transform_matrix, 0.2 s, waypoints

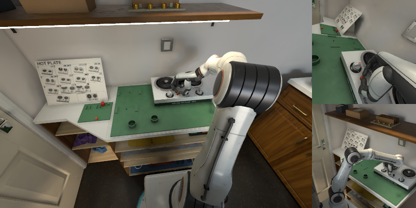R 631 -81 85, -6 16 -98, 76 64 6, 0, tips 24 52 154, 27 81 157, 9 64 90, -14 61 80, -31 59 73. Base. Head -7 46. Camera 20 146 632, 69 -8 -72, -12 -99 0
matrix: -0.643 0.764 -0.058 0.631 0.749 0.642 0.164 -0.081 0.162 0.062 -0.985 0.085; gripper: 0.000; thumb: 0.024 0.052 0.154; index: 0.027 0.081 0.157; middle: 0.009 0.064 0.090; ring: -0.014 0.061 0.080; little: -0.031 0.059 0.073
base: 0.000 0.000 0.000
head: -0.120 0.800

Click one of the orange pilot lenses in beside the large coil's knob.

matrix: -0.643 0.764 -0.059 0.629 0.750 0.643 0.151 -0.081 0.153 0.053 -0.987 0.072; thumb: 0.027 0.074 0.143; index: 0.030 0.061 0.145; middle: 0.009 0.064 0.089; ring: -0.014 0.061 0.079; little: -0.031 0.060 0.072
head: -0.125 0.800
